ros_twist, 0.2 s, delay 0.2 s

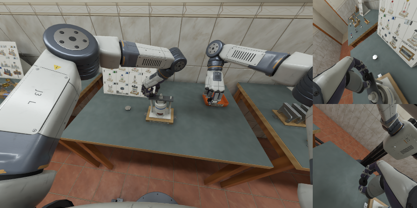R 528 -246 192, -1 0 -100, -100 5 0, 22, tips 15 27 124, 24 63 125, 7 63 125, -10 43 56, -22 42 51. L 571 55 179, 0 0 -100, -1 -100 0, 21, tips 15 -29 125, 24 -66 125, 6 -64 125, -10 -40 63, -21 -39 56. Base. Head 3 45. Camera 131 3 542, 71 4 -70, 6 -100 0

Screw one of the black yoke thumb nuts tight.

right_twist: {linear: {x: 0.000, y: 0.000, z: 0.000}, angular: {x: 0.00, y: 0.00, z: 0.00}}
right_gripper: {position: 0.006}
right_thumb: {thumb_x: 0.002, thumb_y: -0.005, thumb_z: 0.000}
right_index: {index_x: 0.000, index_y: 0.000, index_z: 0.000}
right_middle: {middle_x: 0.000, middle_y: 0.000, middle_z: 0.000}
right_ring: {ring_x: 0.000, ring_y: 0.000, ring_z: 0.000}
right_little: {little_x: 0.000, little_y: 0.000, little_z: 0.000}
left_twist: {linear: {x: 0.004, y: 0.002, z: 0.000}, angular: {x: -0.04, y: 0.00, z: -2.09}}
left_gripper: {position: 0.006}
left_thumb: {thumb_x: 0.000, thumb_y: 0.000, thumb_z: 0.000}
left_index: {index_x: 0.000, index_y: 0.000, index_z: 0.000}
left_middle: {middle_x: 0.000, middle_y: 0.000, middle_z: 0.000}
left_ring: {ring_x: 0.000, ring_y: 0.000, ring_z: -0.009}
left_little: {little_x: 0.000, little_y: 0.000, little_z: 0.000}
cmd_vel: {linear: {x: 0.000, y: 0.000}, angular: {z: 0.00}}
head: {pan: 0.00, tilt: 0.00}
